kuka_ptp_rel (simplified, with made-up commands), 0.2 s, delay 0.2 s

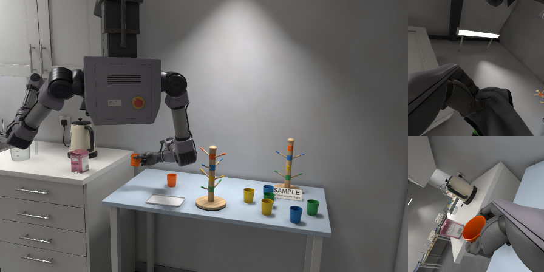R joints 3 12 88 88 -62 19, 477 -116 992, -11 99 -6, 96 9 -27, 39, tips 16 19 124, 23 72 125, 5 74 126, -12 43 56, -28 40 51. L joints 28 33 116 121 -63 -40, 481 129 1385, 13 -89 -44, -6 44 -90, 3, tips 18 -30 125, 21 -51 126, 5 -46 125, -12 -43 56, -28 -40 51. Torso joints 616. Base. Camera -1490 171 1568, 92 -33 -22, -33 -94 3

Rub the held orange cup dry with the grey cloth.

R: PTP_REL {A1 -0.72, A2 -1.19, A3 -3.08, A4 -0.74, A5 3.96, A6 -8.80}
R: GRIP(23.6)
L: GRIP(0.3)
